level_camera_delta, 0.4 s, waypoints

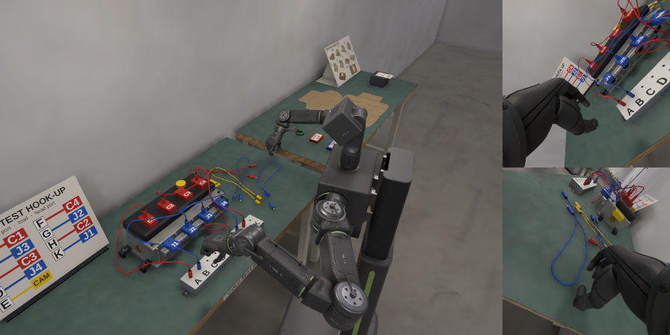R 130 1081 1651, 0 100 0, -65 0 -76, 19, tips 14 17 90, 14 61 92, 5 37 63, -8 33 55, -18 33 50. L -119 902 794, -32 95 0, 75 25 -61, 15, tips 12 -20 104, 13 -58 105, 5 -36 62, -8 -34 56, -18 -33 50. Base. Camera 1137, 0 58 82, 100 -1 0

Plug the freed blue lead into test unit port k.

R500476500500500500501t501500501i500500500m500500500r500501500l500500499 L500500500500500500500t500500500i500500500m500500500r500500500l500500500 B500500500
